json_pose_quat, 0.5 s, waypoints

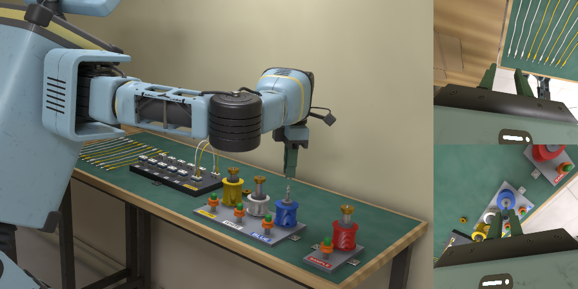R 439 -499 153, 1 0 -100, -63 -78 -1, 16. L 360 365 161, -1 0 -100, 0 -100 0, 39. Base. Camera -591 -1207 605, 70 65 -30, 69 -73 3
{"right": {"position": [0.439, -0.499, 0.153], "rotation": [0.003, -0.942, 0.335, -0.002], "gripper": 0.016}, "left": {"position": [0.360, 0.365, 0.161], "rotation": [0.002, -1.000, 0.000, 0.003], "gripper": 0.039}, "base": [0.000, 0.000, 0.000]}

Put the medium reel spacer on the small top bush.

{"right": {"position": [0.439, -0.499, 0.124], "rotation": [0.000, -0.943, 0.334, -0.002], "gripper": 0.000}, "left": {"rotation": [0.000, -1.000, 0.000, 0.000]}, "base": [0.000, 0.001, 0.000]}
